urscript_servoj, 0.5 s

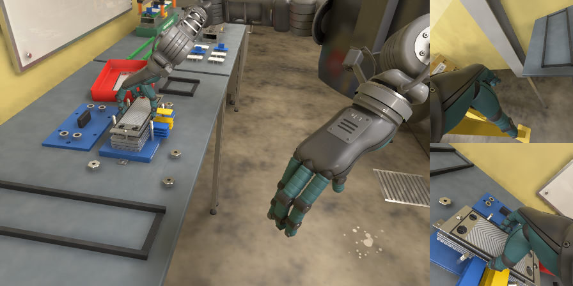R joints 76 69 -84 118 44 -87 91, 523 -361 81, 0 -3 -100, 76 -65 2, 70, tips 15 4 124, 23 89 125, 6 89 125, -10 43 56. L joints 60 56 -40 126 58 -98 51, 496 235 229, 0 0 -100, -100 0 0, 96, tips 15 12 123, 21 -106 124, 4 -106 125, -12 -107 122. Torso joints 259. Base. Camera 792 433 533, -46 -69 -56, -85 53 5
servoj([1.3238, 1.2125, -1.4580, 2.0585, 0.7763, -1.5253, 1.5798]) # right
rq_move(68) # right
set_thumb([0.015, 0.004, 0.124]) # right
set_index([0.023, 0.089, 0.125]) # right
set_middle([0.006, 0.089, 0.125]) # right
set_ring([-0.010, 0.043, 0.056]) # right
servoj([1.0402, 0.9833, -0.6923, 2.1956, 1.0075, -1.7126, 0.8976]) # left
rq_move(0) # left
set_thumb([0.015, 0.012, 0.123]) # left
set_index([0.021, -0.106, 0.124]) # left
set_middle([0.004, -0.106, 0.125]) # left
set_ring([-0.012, -0.107, 0.122]) # left
set_torso([0.259])
set_base([0.000, 0.000, 0.0000])

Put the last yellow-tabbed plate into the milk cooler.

servoj([1.3200, 1.2110, -1.4593, 2.0570, 0.7724, -1.5226, 1.5820]) # right
rq_move(107) # right
set_thumb([0.016, 0.029, 0.122]) # right
set_index([0.023, 0.077, 0.125]) # right
set_middle([0.006, 0.076, 0.124]) # right
